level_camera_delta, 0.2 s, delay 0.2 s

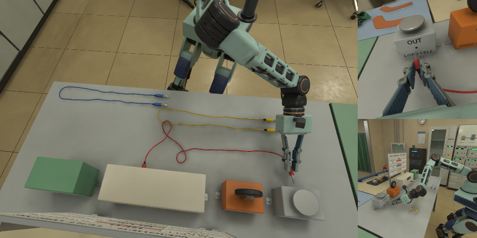R 382 699 155, 2 55 -83, -100 1 -1, 13. Camera 754, -2 90 44, 100 3 0

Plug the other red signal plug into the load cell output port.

R503497504500515500487
